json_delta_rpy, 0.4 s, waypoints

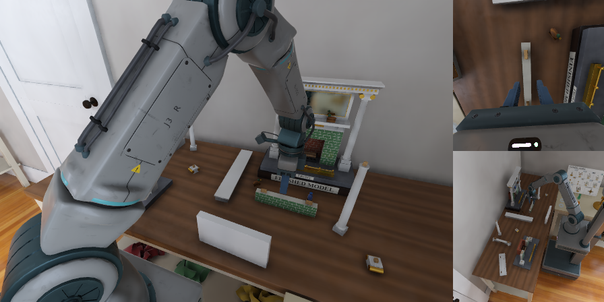R 527 -226 84, -1 0 -100, 100 4 -1, 35. Base. Camera -16 -258 525, 79 33 -52, 37 -93 -2

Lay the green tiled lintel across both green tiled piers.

{"arm": {"position": {"x": 0.8, "y": -9.2, "z": -3.7}, "rotation": {"roll": -0.2, "pitch": -0.1, "yaw": -0.1}}, "base": {"forward": -0.1, "left": 0.0, "turn_left": 0.0}}
